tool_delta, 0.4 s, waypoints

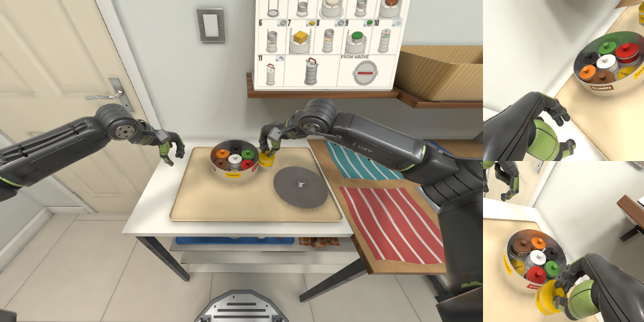R 90 355 428, -6 99 11, -52 -12 85, 9, tips 15 32 125, 24 56 126, 6 56 126, -10 43 56, -22 41 51. L -235 385 422, -1 100 -1, -34 -1 -94, 29, tips 15 -25 124, 24 -69 125, 7 -69 125, -10 -41 65, -21 -39 59. Base. Head 0 43. Camera 1282, 0 68 73, 100 0 0

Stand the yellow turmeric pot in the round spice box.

R597566515499506449491t499514496i499494498m500491496r500500500l500500500 L500500500500500500501t500500500i500501500m500500500r500500500l500500500 B500500500
